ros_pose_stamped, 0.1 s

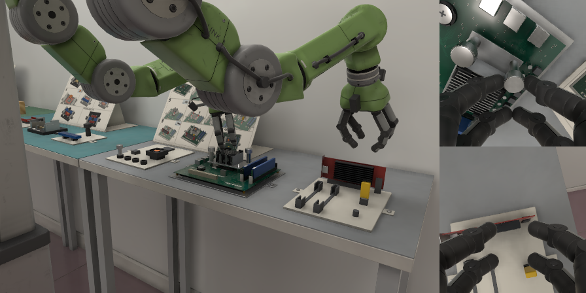R 568 -337 1020, 42 -7 -90, -17 -99 0, 30, tips 18 -23 147, 18 23 147, -18 23 147, -18 -23 147. L 572 46 957, 11 -18 -98, 85 53 0, 17, tips 18 17 147, 18 -16 148, -18 -8 147, -18 7 147. Base. Camera -232 -488 1192, 79 56 -25, 58 -82 1
right_pose: {position: {x: 0.5684, y: -0.3368, z: 1.0201}, orientation: {x: 0.972, y: -0.083, z: 0.217, w: 0.018}}
right_gripper: {position: 0.0296}
right_thumb: {thumb_x: 0.0184, thumb_y: -0.0226, thumb_z: 0.1465}
right_index: {index_x: 0.0184, index_y: 0.0229, index_z: 0.1468}
right_middle: {middle_x: -0.0184, middle_y: 0.0231, middle_z: 0.1469}
right_ring: {ring_x: -0.0184, ring_y: -0.0232, ring_z: 0.1468}
left_pose: {position: {x: 0.5718, y: 0.0464, z: 0.9569}, orientation: {x: 0.480, y: 0.871, z: -0.052, w: 0.091}}
left_gripper: {position: 0.0171}
left_thumb: {thumb_x: 0.0184, thumb_y: 0.0173, thumb_z: 0.1470}
left_index: {index_x: 0.0184, index_y: -0.0157, index_z: 0.1477}
left_middle: {middle_x: -0.0184, middle_y: -0.0075, middle_z: 0.1471}
left_ring: {ring_x: -0.0184, ring_y: 0.0072, ring_z: 0.1471}
base: {forward: 0.0000, left: 0.0000, turn_left: 0.000}

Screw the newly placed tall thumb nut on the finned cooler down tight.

right_pose: {position: {x: 0.5687, y: -0.3369, z: 1.0198}, orientation: {x: 0.972, y: -0.083, z: 0.217, w: 0.019}}
right_gripper: {position: 0.0299}
right_thumb: {thumb_x: 0.0184, thumb_y: -0.0233, thumb_z: 0.1464}
right_index: {index_x: 0.0184, index_y: 0.0236, index_z: 0.1472}
right_middle: {middle_x: -0.0184, middle_y: 0.0235, middle_z: 0.1470}
right_ring: {ring_x: -0.0184, ring_y: -0.0236, ring_z: 0.1469}
left_pose: {position: {x: 0.5721, y: 0.0468, z: 0.9560}, orientation: {x: 0.480, y: 0.871, z: -0.052, w: 0.091}}
left_gripper: {position: 0.0000}
left_thumb: {thumb_x: 0.0184, thumb_y: -0.0087, thumb_z: 0.1340}
left_index: {index_x: 0.0184, index_y: 0.0203, index_z: 0.1267}
left_middle: {middle_x: -0.0184, middle_y: 0.0245, middle_z: 0.1251}
left_ring: {ring_x: -0.0184, ring_y: -0.0258, ring_z: 0.1251}
